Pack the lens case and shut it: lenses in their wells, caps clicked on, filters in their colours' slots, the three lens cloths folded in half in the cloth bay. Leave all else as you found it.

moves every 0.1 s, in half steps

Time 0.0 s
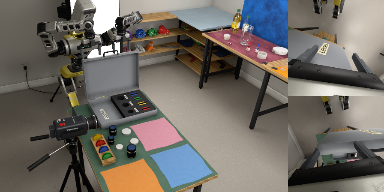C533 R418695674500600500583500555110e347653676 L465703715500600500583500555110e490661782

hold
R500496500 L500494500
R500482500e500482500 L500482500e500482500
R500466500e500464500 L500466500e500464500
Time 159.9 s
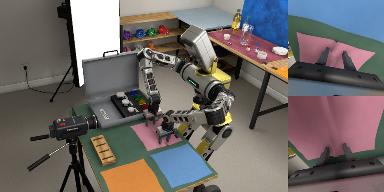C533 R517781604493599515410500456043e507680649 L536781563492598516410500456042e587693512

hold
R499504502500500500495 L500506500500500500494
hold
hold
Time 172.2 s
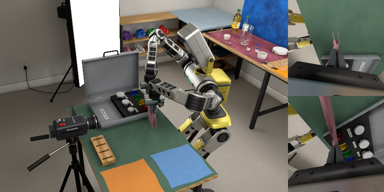C533 R513744631498599517401500484003e526664689 L518744587498598518401501484005e563679520

R501500498 L502500497
hold
hold
hold
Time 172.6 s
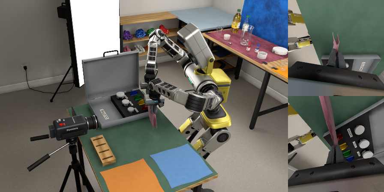C533 R513744631498599517401500484003e526664688 L519744586497598518401500484005e563679520

R500500500 L500500500
hold
hold
hold
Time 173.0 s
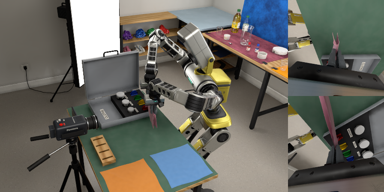C533 R513744631498599517401500484003e526664688 L519744587497598518401500484005e563679520

hold
R494490498 L497490498499500502500
R486478495499498502500 L491478496498498503500
R470468493498496506500 L476468495496496505500
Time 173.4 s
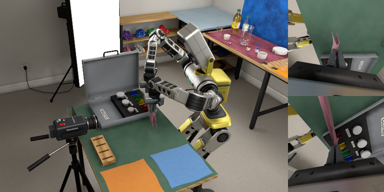C533 R511741630497599516401499483003e526663688 L517741586496598517402499483005e563678520

R453466492498496509500 L462464494497496508500
R436474495497494510500 L445472496494494511500
R428484496496492509500 L434484501494490511500
R423492500496492509500 L435492504496490509500
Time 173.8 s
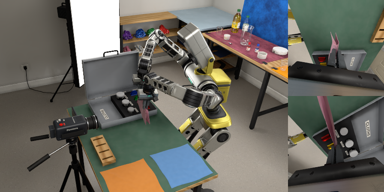C533 R497736629489599513403492479003e525664688 L505736586488598513403491477005e560676524

R422498501497492510500e491512496 L442498501497492510500
R423500500496492512500e492512494 L449500502497494510500
R424498498496492512500e489514494 L452500504497494508500
R424498501497492510500e488518493 L448498503497494508500
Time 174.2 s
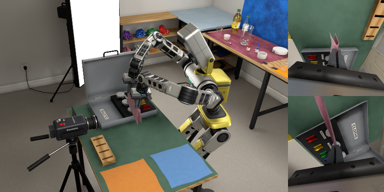C533 R480735629481598510405484473003e523668687 L493735586481598510405485473005e555675529

R423500502497492510500e486520492 L443500502498492509500
R424500505496492512500e486520495 L435502506497492510500
R423502510496492512500 L428502513496492512500
R425504516496492512500 L428504519495492514500
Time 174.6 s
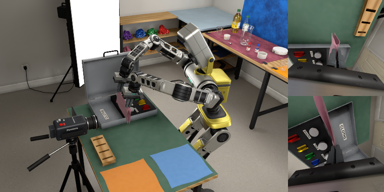C533 R463735630473596506408476468003e520672686 L479736588473596506408477468005e549676536

R426506519496494512500 L429506524495492514500
R429508524496494512500 L431506528495494514500
R431510528498494513500 L433508532498494513500
R430508530498496513500 L438510533498494513500
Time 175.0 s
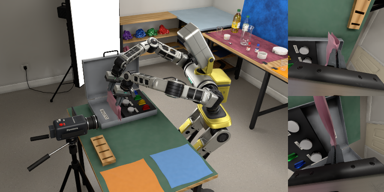C533 R448737636464593502412467464003e517678687 L464737595464593502413467464005e541678547

R432508531496496512500 L442510534496494512500
R432510531496496512500 L442510534496496512500
R433510530495494514500 L442508534496496512500
R434510528496494512500 L443508532496496512500
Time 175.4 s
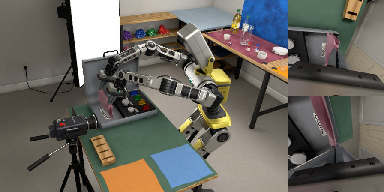C533 R433739643456590498417459462003e514684688 L451739602456590498417459462005e535682560

R438508529496496512500 L447508530496496512500
R453506522497498510500 L459508524497496510500
R469504514500498507500 L474504515
R484500505 L485500506
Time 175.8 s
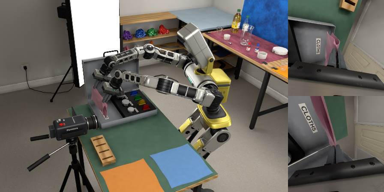C533 R424741647451587495421453461003e512690687 L443741607452587495420454461005e531687570

R493500502 L494500501500500503500
hold
hold
L500500500
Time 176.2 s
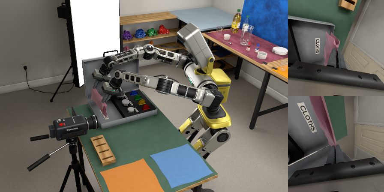C533 R423741647451587496421453461003e512690687 L443741607450587495421453461005e531688570

hold
hold
hold
hold
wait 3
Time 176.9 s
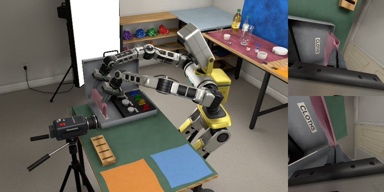C533 R423741647451587496421453461003e512690687 L443741607450587495421453461005e531688570

R494510498498500503500 L495510496499500502500
R491520496496500505500 L491520496498500503500
R488528493498500506500 L488528493496498505500
R488530493498500506500 L486530492496498505500
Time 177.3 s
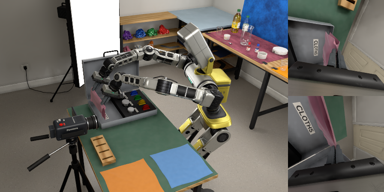C533 R421745646448585494422450462003e512692687 L441745606448585494422450462005e530689571

R488534493498500506500 L488532493498500503500
R490534497 L491534496498500503500
R496534499 L498534499
R502534501 L504534501501500498500
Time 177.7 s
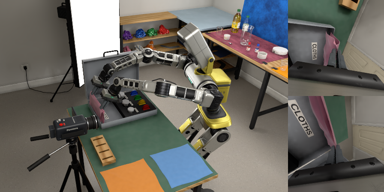C533 R420753645447584493423448462003e511696686 L440752605447584493423448462005e529693572

R509534504501500496500 L508534503504500495500
R514532508503500492500 L514534505503500492500
R518530509504500491500 L518530509504500491500
R522528511506500489500 L523528510506500489500
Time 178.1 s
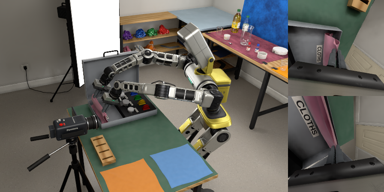C533 R423760647451587495420453461003e510698687 L443760607452588496420454461005e529696571

R523528512507500488500e500500497 L524528511507500488500
R524528511507500488500 L524526511507500488500
R524526511507500488500 L524526511505500486500
R525526514507500488500 L525526514505500486500e499506504
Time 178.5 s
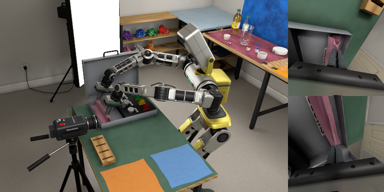C533 R428765649460592500416463459003e510699687 L448766609461592500416464459005e528699570

R525528514507500488500 L525528514505500486500
R526526512504500488500 L526524512506500489500
R526524512504500488500 L528524513506500489500
R528522513506500489500 L528522513506500489500
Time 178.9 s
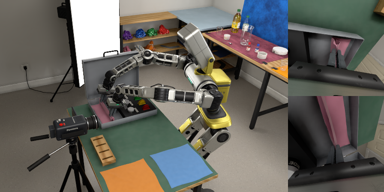C533 R434771652468595503414472458003e510700688 L454771612469595504414473458005e528700570

R528522513507500488500 L528524513506500489500
R528522513507500488500 L528524513506500489500
R528522513506500489500 L528522513504500488500
R526522515506500489500 L528520513504500488500
